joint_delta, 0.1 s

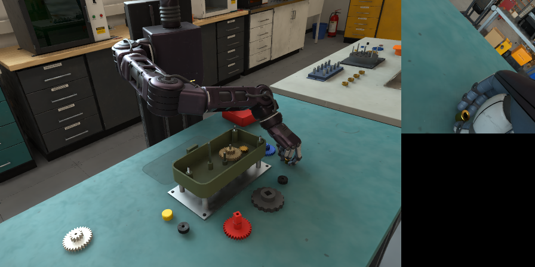R joints 86 -2 -102 90 49 -66 77, 477 185 13, 0 0 -100, 89 45 0, 13, tips 12 26 104, 21 52 105, 5 52 105, -8 34 48, -18 34 44. Torso joints 604. Camera 1030 -274 518, -81 29 -51, 37 93 -6

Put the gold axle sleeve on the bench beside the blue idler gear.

R500501500501500500500511t500494500i500506500m500505500r499500503l500500502
